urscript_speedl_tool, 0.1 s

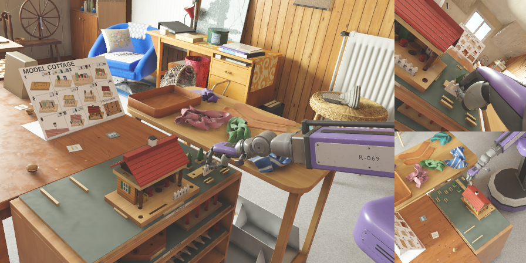R 122 615 999, -21 96 19, -73 -28 62, 1, tips 18 54 115, 24 70 123, 7 70 124, -8 31 79, -18 32 70. Base. Camera 692, 5 43 90, 99 -10 0

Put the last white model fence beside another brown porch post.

speedl(in_tool([0.148, 0.034, -0.177, 0.00, 0.04, 0.01]), a=5)
rq_move(255)
set_thumb([0.000, 0.000, 0.000])
set_index([0.000, 0.000, 0.000])
set_middle([0.000, 0.000, 0.000])
set_ring([0.000, 0.000, 0.000])
set_little([0.000, 0.000, 0.000])
set_base([0.000, 0.000, 0.00])
